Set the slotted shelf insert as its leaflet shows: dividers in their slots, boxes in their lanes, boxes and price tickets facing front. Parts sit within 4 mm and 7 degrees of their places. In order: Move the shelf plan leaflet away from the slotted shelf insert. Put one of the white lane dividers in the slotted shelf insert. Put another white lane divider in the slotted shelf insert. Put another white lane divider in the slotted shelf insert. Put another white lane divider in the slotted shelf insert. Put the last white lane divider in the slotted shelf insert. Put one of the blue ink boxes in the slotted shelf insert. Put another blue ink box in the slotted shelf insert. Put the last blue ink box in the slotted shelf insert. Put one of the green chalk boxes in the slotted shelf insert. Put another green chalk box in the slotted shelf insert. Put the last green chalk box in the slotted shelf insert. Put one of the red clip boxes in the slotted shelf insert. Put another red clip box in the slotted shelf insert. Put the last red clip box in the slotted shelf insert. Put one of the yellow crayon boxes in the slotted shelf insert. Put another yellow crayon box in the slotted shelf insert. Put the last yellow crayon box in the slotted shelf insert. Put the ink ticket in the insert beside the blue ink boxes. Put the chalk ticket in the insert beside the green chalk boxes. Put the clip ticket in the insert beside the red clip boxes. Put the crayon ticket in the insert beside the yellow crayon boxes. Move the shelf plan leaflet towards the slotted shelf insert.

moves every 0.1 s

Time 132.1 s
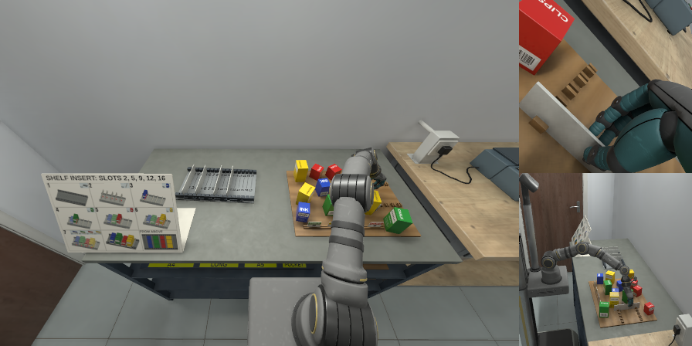C546 R629659379501600500600499500006t512530605i520550605m506549605e559588315 E500546

Rt500506500i500496500m500495500
Rt500505500i500496500m500495500
Rt500501500i500496500m500499500
Ri500496500
Rt501510497i499498499m499496498
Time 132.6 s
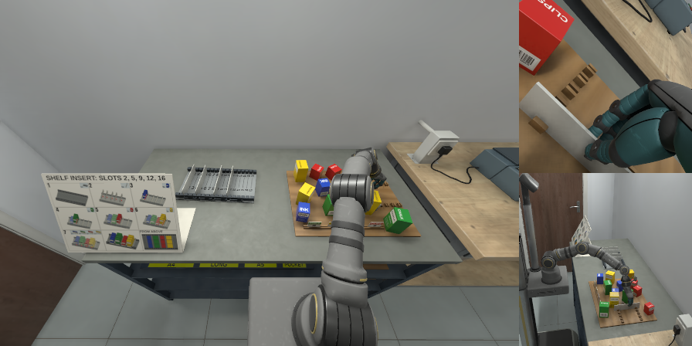C546 R629659379501600500600499500001t512533606i520546606m506546606e559588315 E500546

Rt502517494i498496498m499492497
Rt502522491i498493496m499490495
Rt502520492
hold
Ri498492497
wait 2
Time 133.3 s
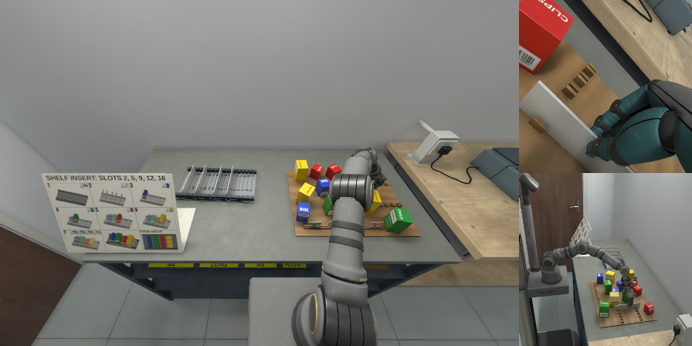C546 R629659379501600500600499500000t512535605i520546605m506545606e559588315 E500546

R500484500
R500466500
R498445500500499499500
R494436500500495499500
R477441501500485500500
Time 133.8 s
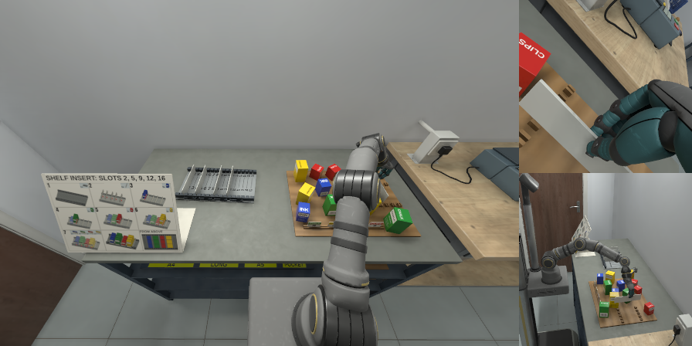C546 R628640379502600501600498504000t512535605i520546605m506545606e558581312 E500546

R459454502499474500500
R445470502499467500500
R442480503500464499500
R442487503500463499500
R442491503500463500500
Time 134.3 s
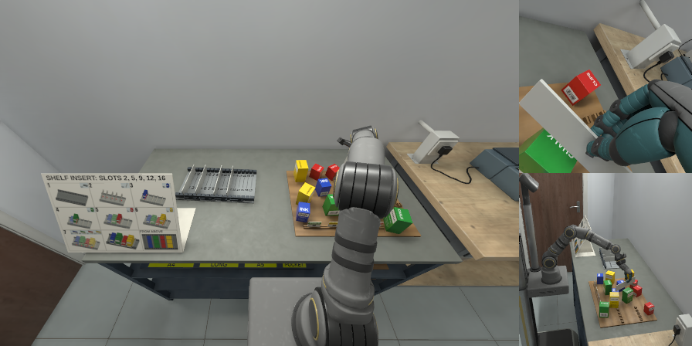C546 R604628380503600501585497553000t512535605i520546605m506545606e548562297 E500546

R442493503500464500500
R442495503500464500500
R442497503500463500500
R442498503500463500500
R443499503500463501500
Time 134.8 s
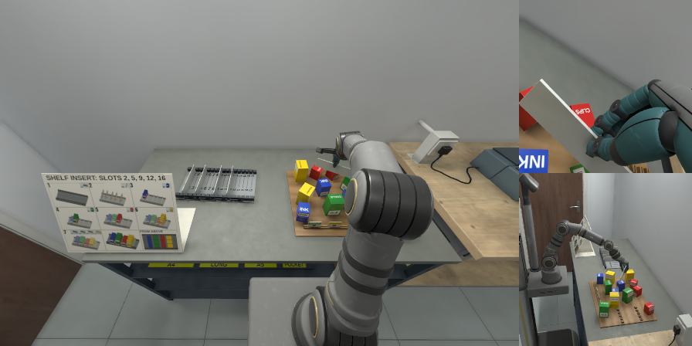C546 R577626381503600503542496591000t512535605i520546605m506545606e547554285 E500546

R443500503501464501500
R443502503501464501500
R442503503501463501500
R443503504500463501500
R443504504500463502500
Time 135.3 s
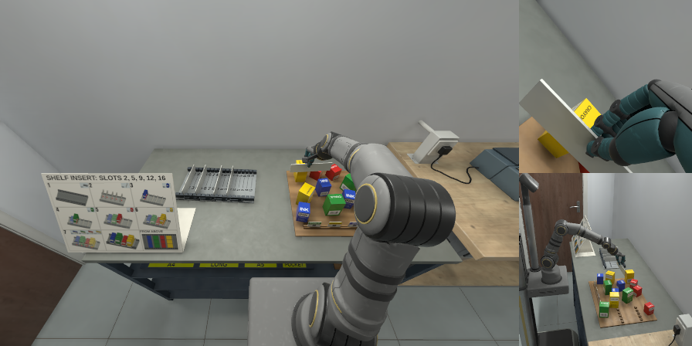C546 R551627382501600504485496599000t512535605i520546605m506545606e550553282 E500546

R443506504500463502500
R442507504501463502500
R442509504500463502500
R443509504500463502500
R443511504500463502500
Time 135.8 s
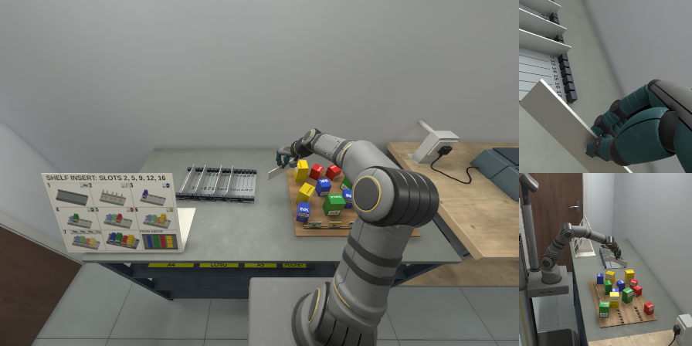C546 R527631384498600504438495578000t512535605i520546605m506545606e554558290 E500546

R443513504500463502500
R443516504500464502500t502518492m498489494
R443520504500464502500
R444525503501464502500
R448531503501466502500
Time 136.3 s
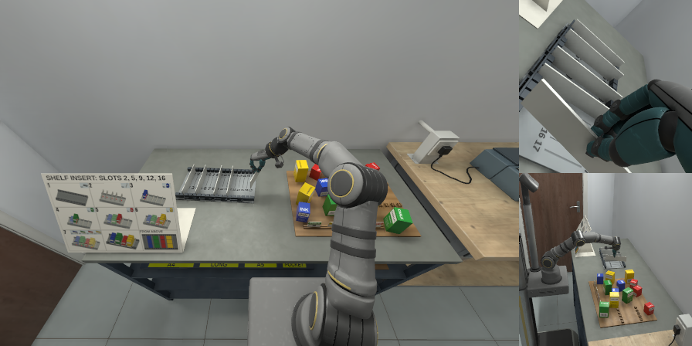C546 R498640385494600501404493526000t512535605i519546605m505545605e553573307 E500546

R459535502500474501500
R473535501500483501500
R487524500500492500500
hold
hold
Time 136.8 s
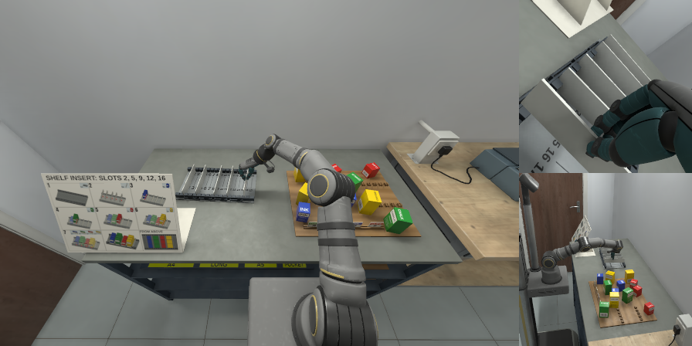C546 R488651385493600500400493505000t512535605i519546605m505545605e546587317 E500546

hold
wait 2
R501501500501499501500
R501503501501497503500t501518493m499490495
R502505501501496505500
R502506502501496506500
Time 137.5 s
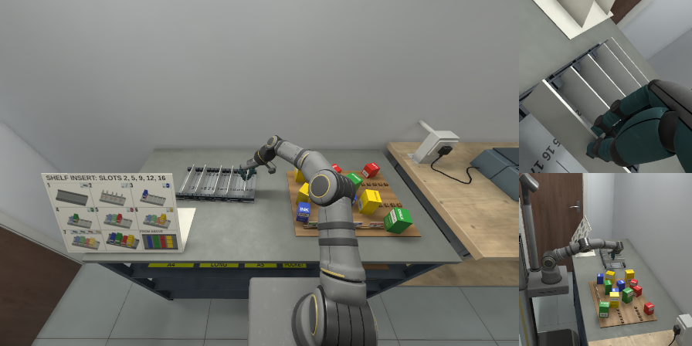C546 R489652386489599501401489502000t512535605i519546605m503545605e547588317 E500546

R501506501501497504500
R501506501
R502504500
R503502499
R504501499
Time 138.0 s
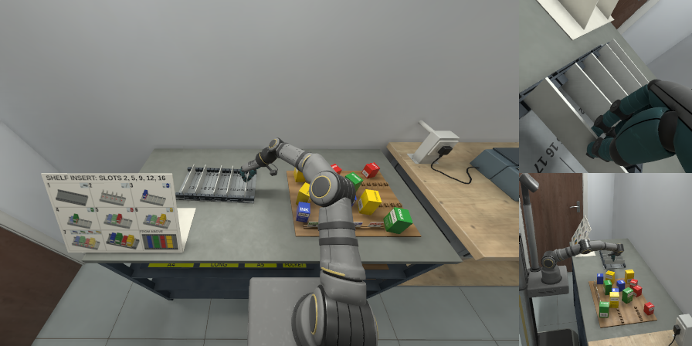C546 R489655386487599501401487500000t512535605i519546605m503545605e549590318 E500546

R504500500500500499500
R501500501500499496500
R498500502500500494500
R495501502499500492500t501519492
R494501502499500492500
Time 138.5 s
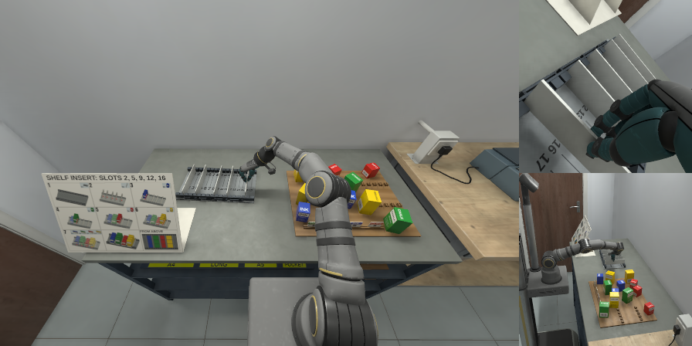C546 R489655386494600500400494500000t512535605i519546605m503545605e546590319 E500546

R495501502500500493500
R496501502500500495500
R499503501500501498500
R502504500500500502500
R504506500t500518492
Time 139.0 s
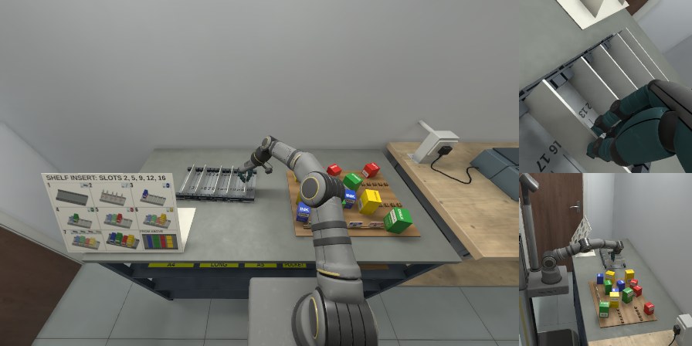C546 R488656386498600500400498500000t511535605i519546605m503545606e543591319 E500546

R503506500
R502506500
R501507500
R501505500
hold
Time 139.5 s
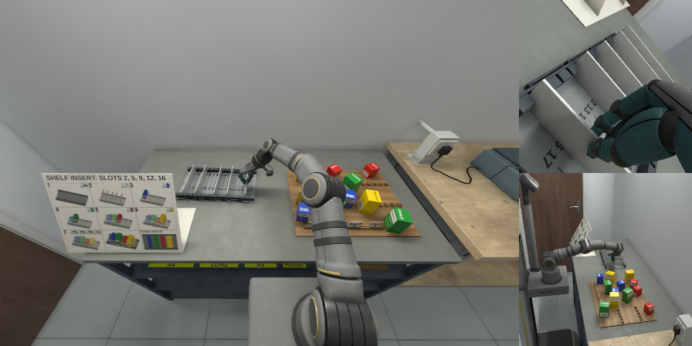C546 R488659386497600500400497499000t511535605i519546605m503545606e544592319 E500546

hold
Rt500513496i499494498m501492496
Rt500504499i500498499m501498499
Rt500499500i500501500m500501500
Ri500502500m499502500
Rt500499499i500502500m499502500
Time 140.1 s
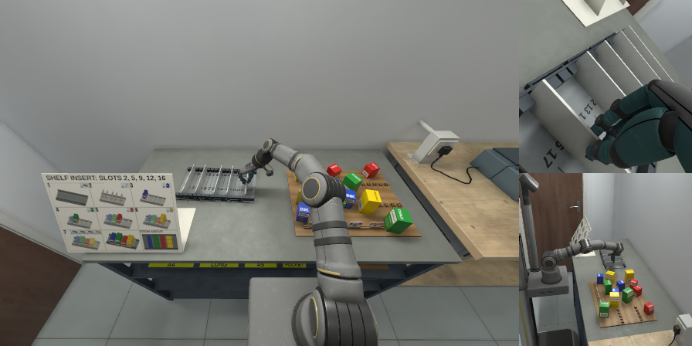C546 R488659386497600500400497499002t511533605i520548605m503547606e544592319 E500546

Rt500498500i500503500m499502500
R500500500t500492500i500506500m500506500
Rt501493500m501505500
Ri500502500m502503500
Rt501499500
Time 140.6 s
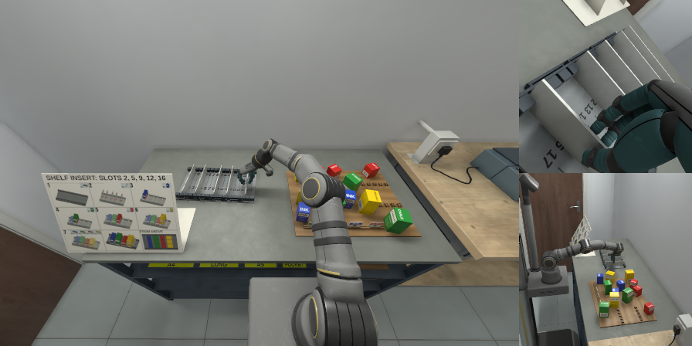C546 R488659386497600500400497499014t512526605i520553605m504552606e543592319 E500546

Rm502500500
hold
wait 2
Rt500495501i500506502m500497497
Rt500484502i499519503m499487486
Rt500471500i497529500m499485471
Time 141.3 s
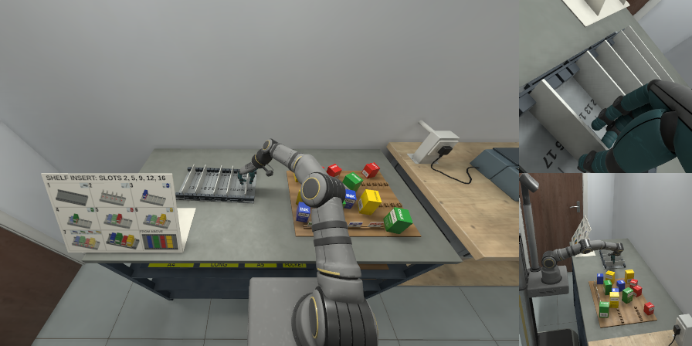C546 R488659386497600500400497499019t512522606i520559608m505547601e543592319 E500546

Rt500469497i494529496m500490465
Rt500477497i495519496m500494471
Ri496510497m501500485
Rm501500494
hold
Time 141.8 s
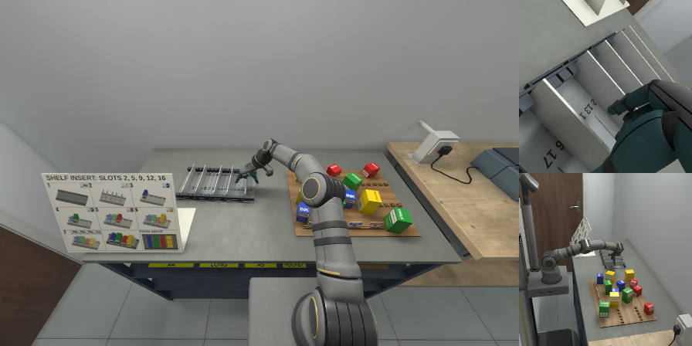C546 R488659386497600500400497499060t512490603i513588604m505537563e544592319 E500546

R501496500t500506501i499497501
R501482500t501512501i500492501m500500499
R506468498500503501500t501515501i500488501
R523460495498511501500t500510500i500489500
R544461491497521500500t500503500i500498500
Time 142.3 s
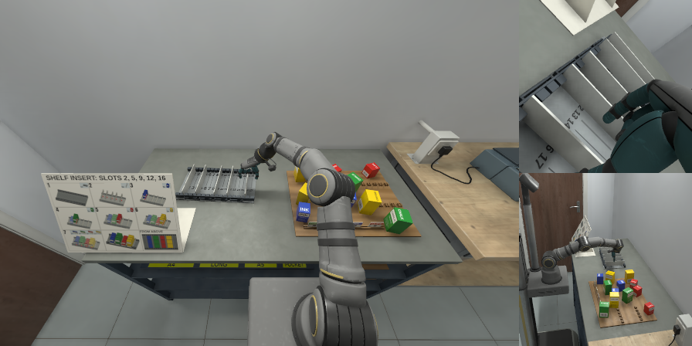C546 R493648385497600499400497507038t513505605i513574606m505537562e546586317 E500546

R561469487495528500500t500510500i500491500m500500498
R570478484495532501500t500501500i500501500m499500500
R574485484495534502500t500507500i500494500m500500499
R575489484495535502500t500497500i500502500m500500501
R575492484494535502500
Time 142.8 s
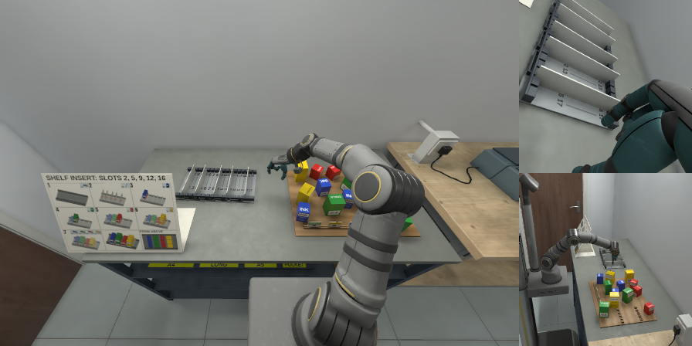C546 R524640379493600495417497556033t513509605i513571606m505537562e560566299 E500546

R574494484494535503500
R575496484495535503500
R575497484496535504500
R575499484496534504500
R576501484497535504500
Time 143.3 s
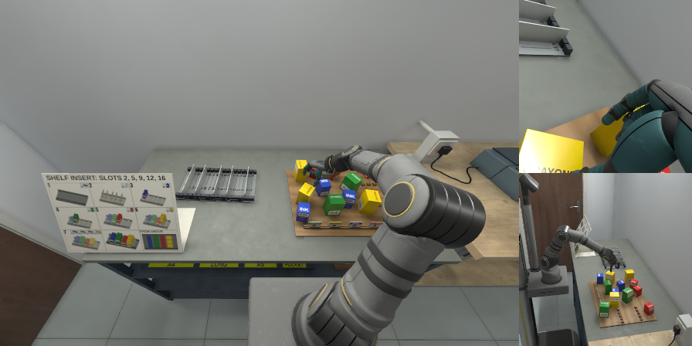C546 R558638371483598495459498591036t513506605i513573606m505537562e564558284 E500546

R575503484497535504500
R575505484498535504500
R572508484498534505500
R568512485499531505500
R554517488500525503500
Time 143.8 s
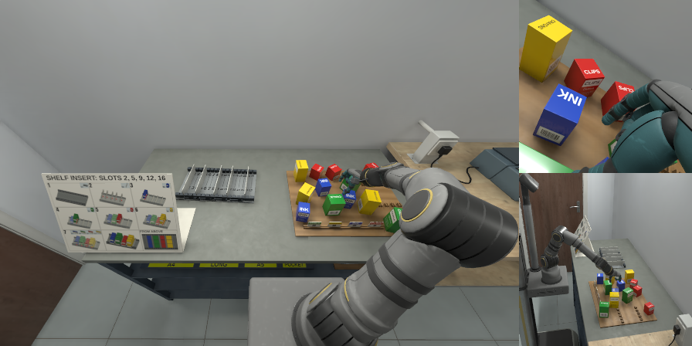C546 R590642365475597503511500599036t513506605i513573606m505537562e568557278 E500546

R539519491500518502500
R521514495500510501500
hold
hold
hold
hold
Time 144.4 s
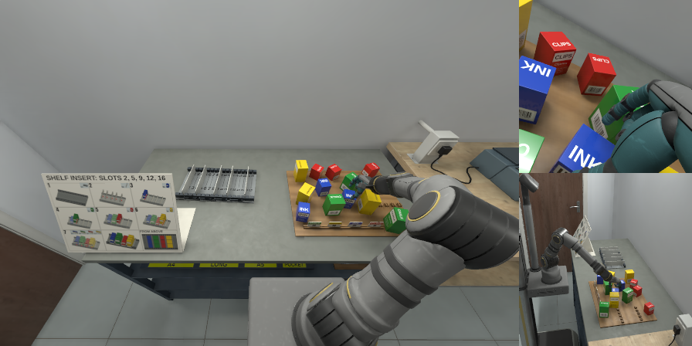C546 R598646363474596506523500597036t513506605i513573606m505537562e571559278 E500546

hold
R500500501
hold
R500500501
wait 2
R501503501500501499500
R503506502
R503511502499501499500
R502515501
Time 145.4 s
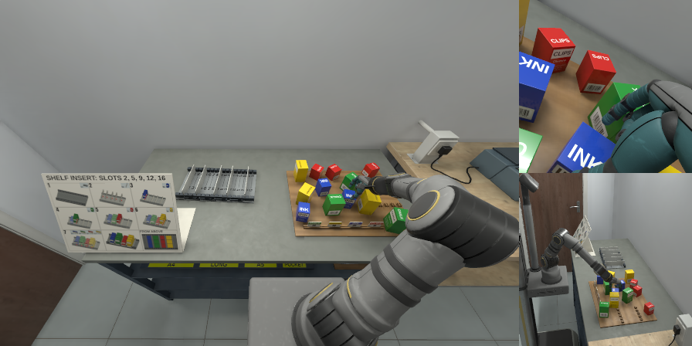C546 R598648363475597506524500597036t513506605i513573606m505537562e572560279 E500546

R501515500
R500514500
R500508500
hold
hold
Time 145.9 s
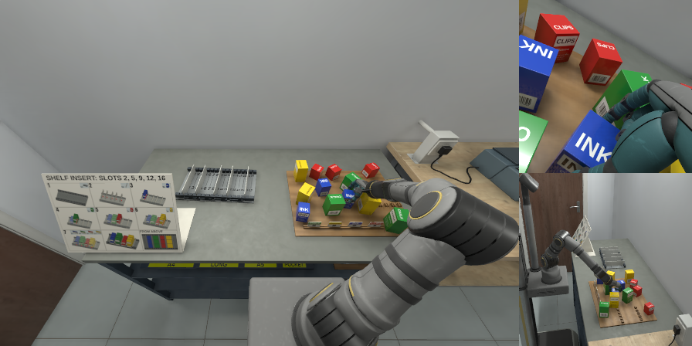C546 R598653363475597506524500597034t513508605i513572606m505537562e575561280 E500546

hold
Rt500504500i500498500
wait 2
Rt500504500i500498500
hold
Ri500497500
Rt500499500
Rt500501500i500500499
Rt500508499i500494499m500500499
Rt501515498i501488499m500500497
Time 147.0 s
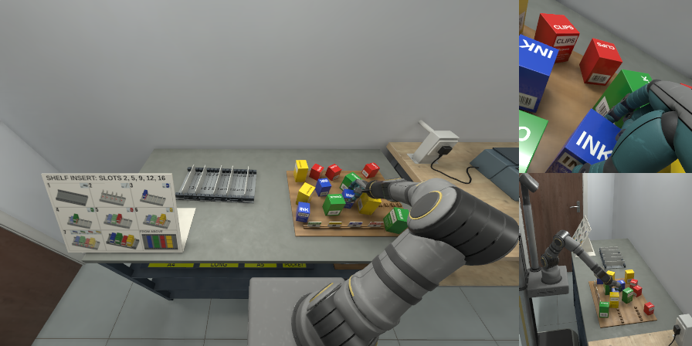C546 R598653363475597506524500597029t513511605i513569605m505537562e575561280 E500546

Rt501517497i501486499
Rt501518497i502483498m500500497
Rm500500497
Ri501482497
Rm500500497
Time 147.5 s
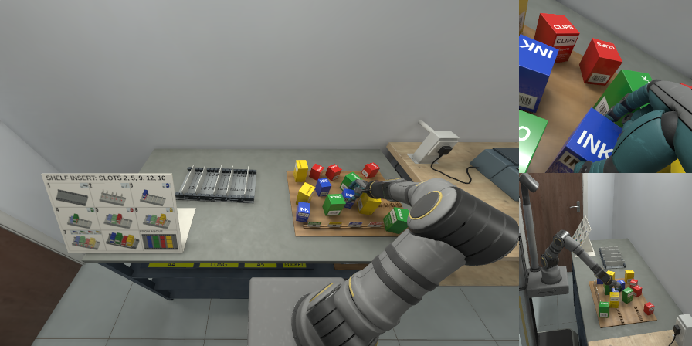C546 R598653363475597506524500597027t513514605i513569605m505537557e575561280 E500546

hold
R500492500
R500477500m500500498
R500458500
R500441501
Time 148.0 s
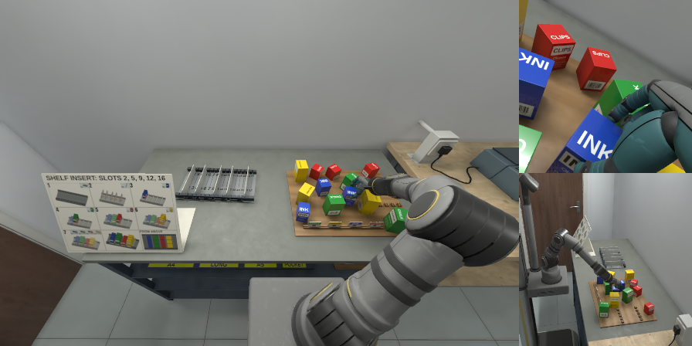C546 R598646363475597506524500597027t513513605i512568605m505537554e571559279 E500546

R493437503m500501498
R480442506500499499500
R462456511500499498500
R445472516499498497500
R434484520499497497500
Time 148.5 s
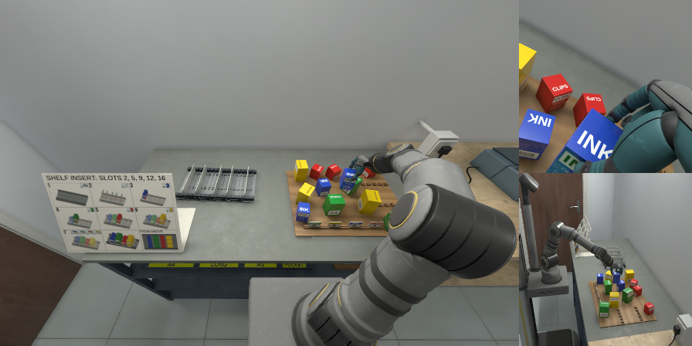C546 R587623367478597506523500597027t513513605i512568605m505538552e558552274 E500546

R429491522499497496500
R428494522499497496500
R428495522499497496500
R428495521499497496500
R428495521500497496500
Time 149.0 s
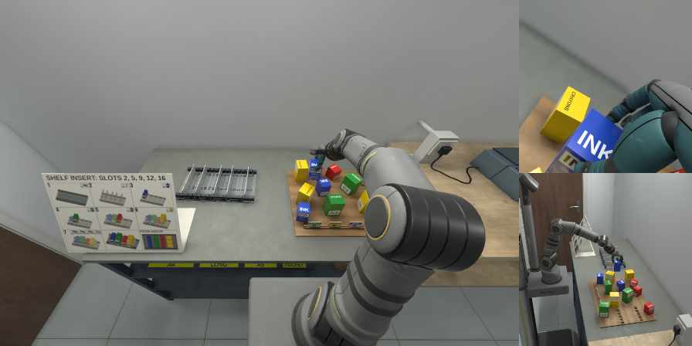C546 R555621376484599503518500598027t513513605i512568605m505538552e549551275 E500546

R428496522500497496500
R429497522500497496500
R429498522500497496500
R429498522500497496500t500517497
R428499522500497496500
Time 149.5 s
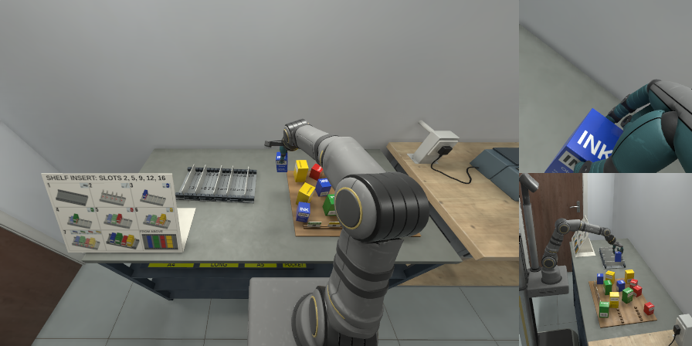C546 R522619386490600501513500599027t513513605i512568605m505538552e542554284 E500546

R428499522500497496500
R429500522500497496500
R429501522500497496500
R429503522500497497500
R430506522500497497500
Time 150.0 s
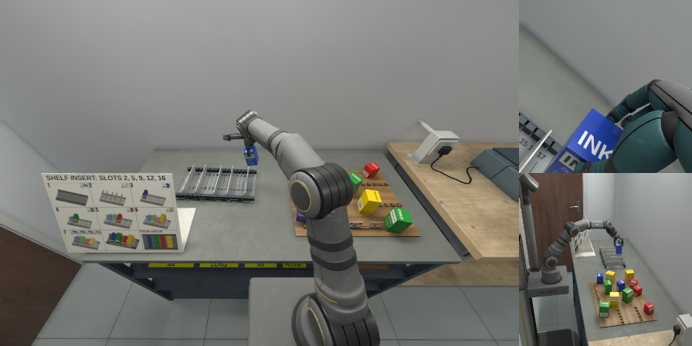C546 R490620396497600500509500600027t513513605i512568605m505538552e528566300 E500546

R444519517501498497500
R468538510
R489541504
R500526501
hold
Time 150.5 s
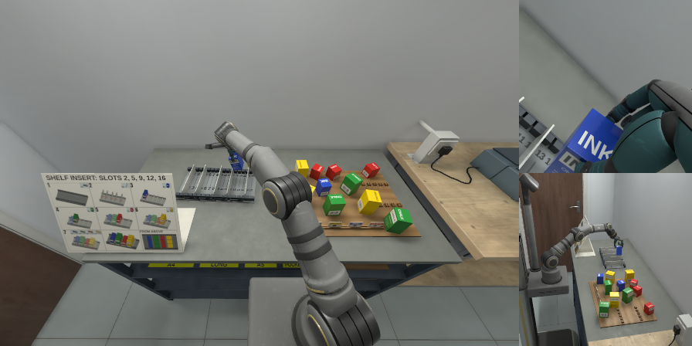C546 R475633400500600500507500600027t513513605i512568605m505538552e518580307 E500546

hold
hold
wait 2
R502499500
R503499500
hold
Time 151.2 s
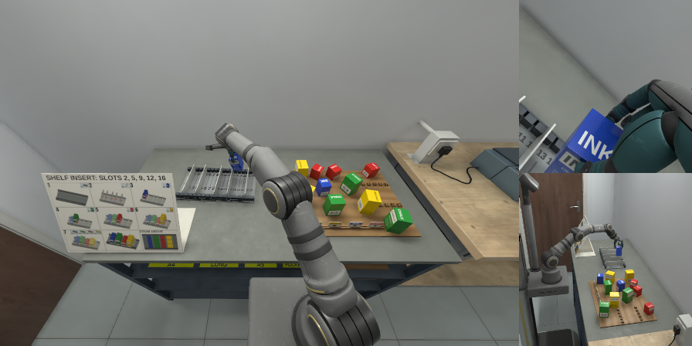C546 R475633400500600501507499600027t513513605i512568605m505538552e518579307 E500546

hold
hold
B500501500
B498508500
B493522500
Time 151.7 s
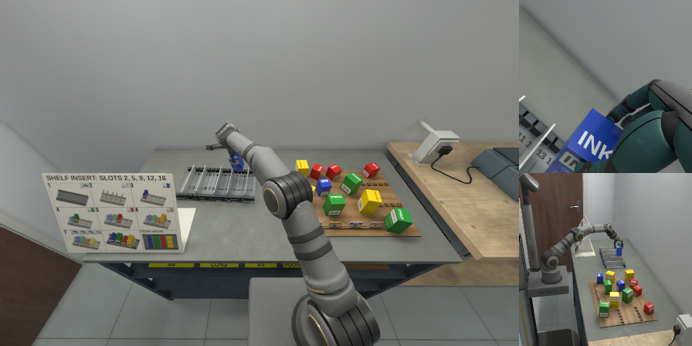C546 R475633400500600501507499600027t513513605i512568605m505538552e517579307 E500546

B489537500
B486548500
R498499499 B485553500
B484553500
B486547500
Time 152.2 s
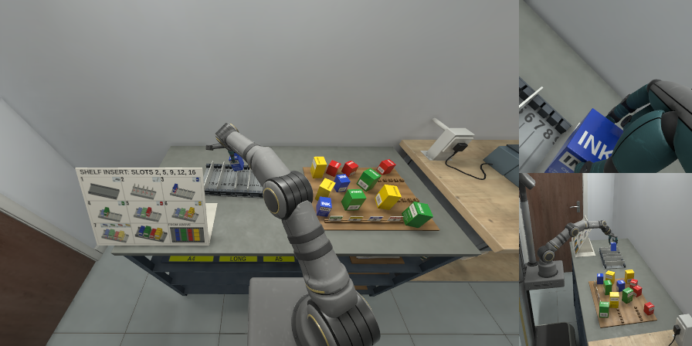C546 R475633400500600501507499600027t512513605i512568605m505538552e519579307 E500546

B489536500
B494521500
hold
hold
hold
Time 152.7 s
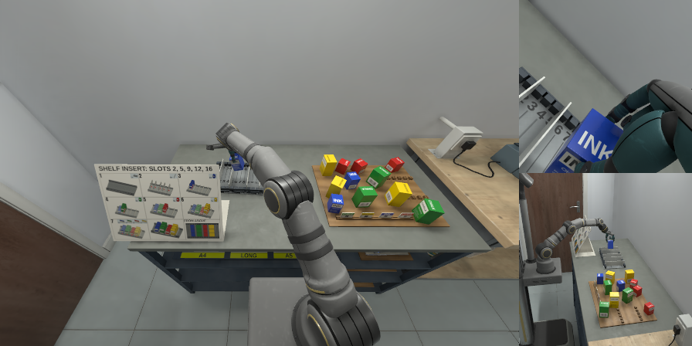C546 R476633400500600501507499600027t512513605i512568605m505538552e519579307 E500546

hold
hold
hold
hold
B503500500
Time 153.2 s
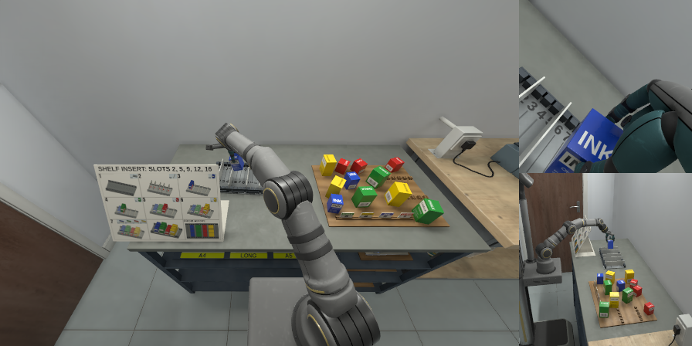C546 R475633400500600501507499600027t512513605i512568605m505538552e518579307 E500546

B514500499
B525499498
B529499498
B521499499
hold
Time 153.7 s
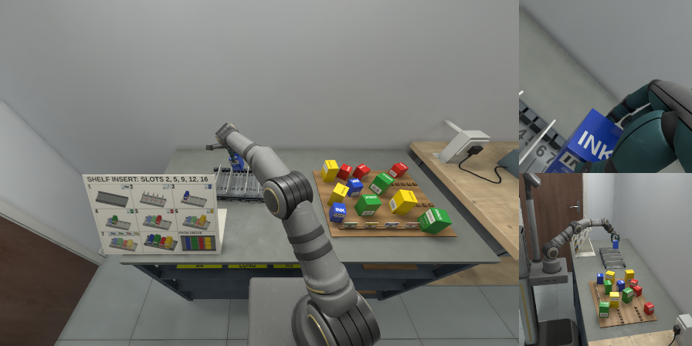C546 R475634400500600500507500600027t512513605i512568605m505538552e518579305 E500546

hold
hold
hold
hold
hold
hold
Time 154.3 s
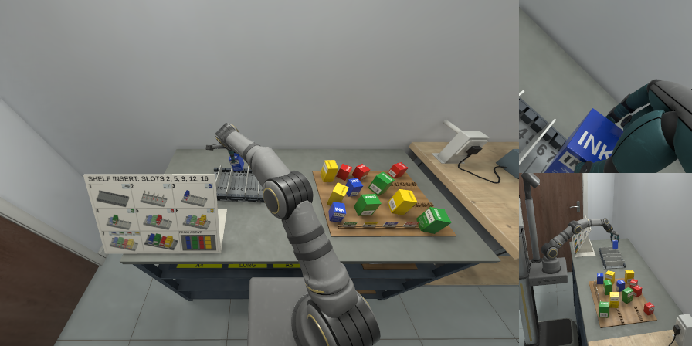C546 R475633400500600501507499600027t512513605i512568605m505538552e518579307 E500546

R485506503501500508500
R471512506501500516500
R463516507501499520500
R468513507501499519500
R480508505501500513500
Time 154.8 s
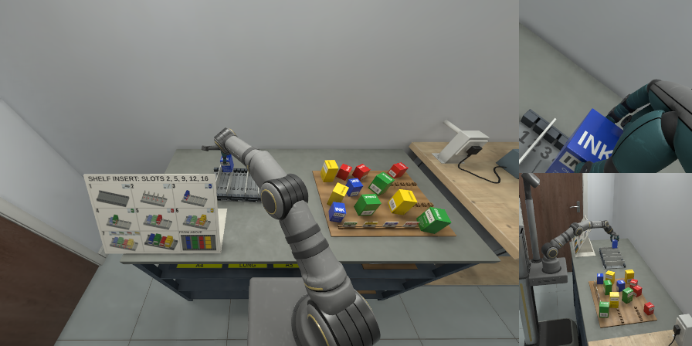C546 R463638402480598502506500600027t512513605i512568605m505538552e517584310 E500546

hold
Rt500517497i503483498
R501499500
hold
R501500500
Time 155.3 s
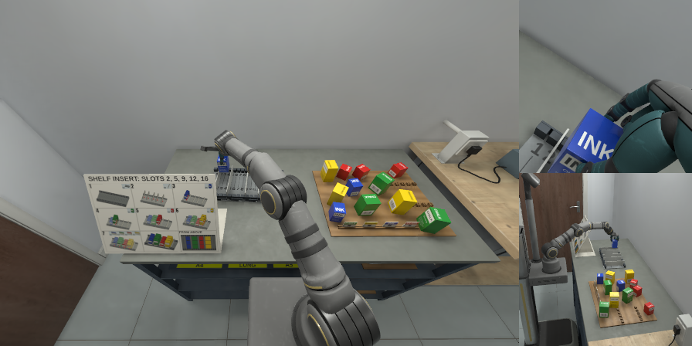C546 R461639403474597502507500600027t511514605i514569606m505538552e517586310 E500546

R502504499
R503509499
R503514500
R502518502t502517496
R501520503
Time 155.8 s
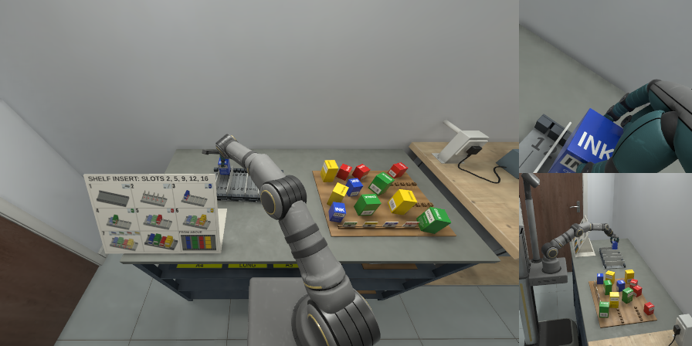C546 R461644403475597502507500600027t511514604i514569606m505538552e517586311 E500546

R501519504t503517497
R501516503
R501513502
R501511501
R501509501
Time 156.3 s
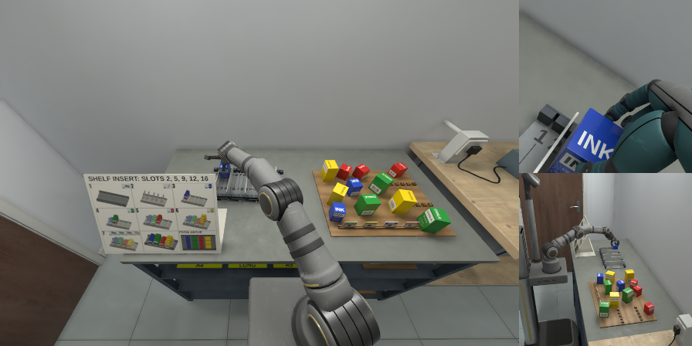C546 R461651404474597502507500600027t512514604i514569606m505538552e516590312 E500546

R501506500
Rt503517497i500483498
hold
hold
R501499500t502513498i501487498
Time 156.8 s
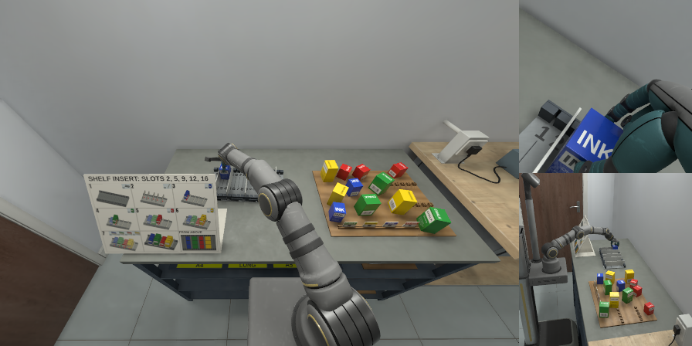C546 R461653404474597502507499600027t513514604i513569606m505538552e516591312 E500546

Rt500504500i500496500
Rt499500500i500501500
Rt499499500i500501500
Rt500499500i501502500
Rt500498500i501502500
Rt500496500i501504500
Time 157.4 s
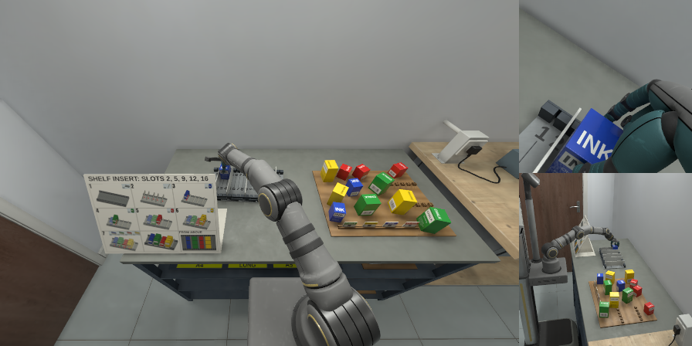C546 R461653404474597502507499600031t513511605i513571606m505538552e516591313 E500546

Ri500503500
Rt500495500i499500500m500499504
Rt500497500m500498506
Rm500498506
Rm500500505
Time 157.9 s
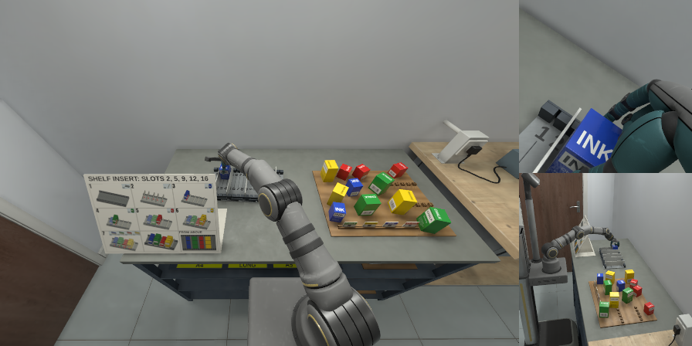C546 R461653404474597502507499600036t513506605i513573606m505536558e516591313 E500546

Rm500501504
Rm500501503
hold
Rm500500501
R501497500
R502482500
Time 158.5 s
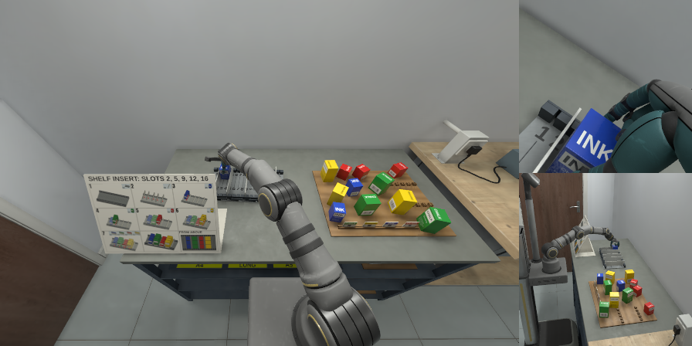C546 R461653404474597502507500600036t513506605i513573606m505537562e516591313 E500546

R507467500500501500500
R528463499500506498500
R552468499499512495500
R571477498498517493500
R577484497498519493500
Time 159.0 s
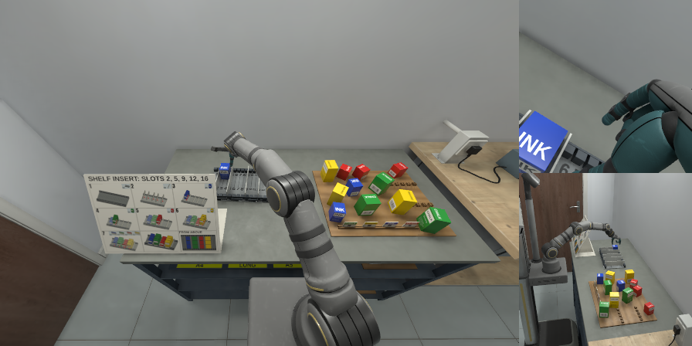C546 R476640404479598504519500598036t513506605i513573606m505537562e521579309 E500546

R580490495498520493500
R580493494497520493500
R581495493496520492500
R581496492496520492500e518487493
R581497491496520493500
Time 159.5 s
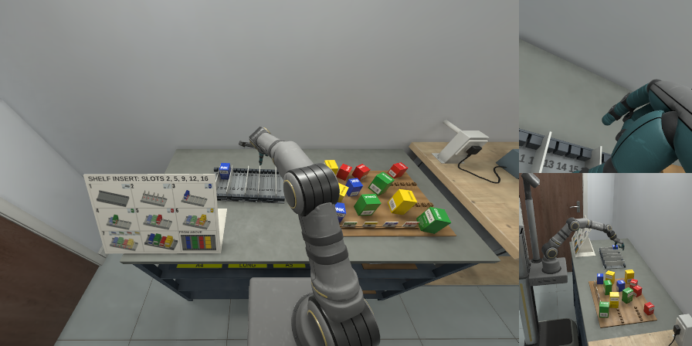C546 R512637402491600505548500588036t513506605i513573606m505537562e529569303 E500546

R580497490495520493500
R580499489494520493500
R579500487494520494500
R579501486494520494500
R579501485494521494500
